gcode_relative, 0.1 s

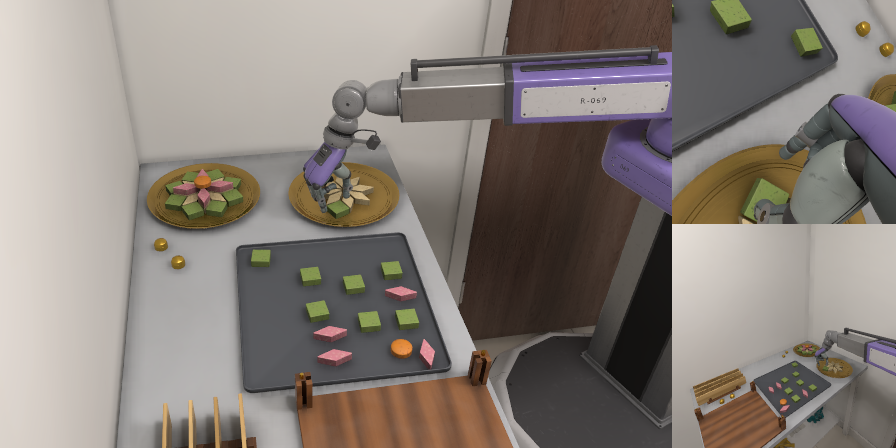R 606 -385 877, -31 -1 -95, 95 2 -31, 23, tips 15 18 122, 15 77 123, 6 36 87, -8 32 78, -18 32 70. Camera 1209 662 1753, -40 -68 -61, -87 49 2

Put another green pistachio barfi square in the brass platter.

G91 G1 X14.5 Y16.8 Z1.5 A-0.2 B-2.2 C-2.3 S23.7
